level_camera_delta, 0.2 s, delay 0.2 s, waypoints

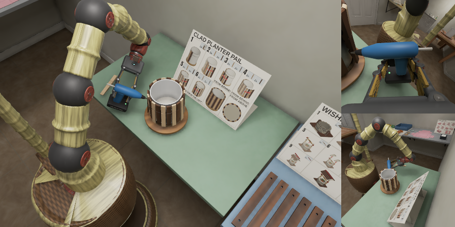R -221 876 678, -32 45 -84, -90 -43 11, 54. Base. Camera 1001, 0 83 55, 100 0 0

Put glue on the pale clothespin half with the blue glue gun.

R510512498500499500499 B500500500
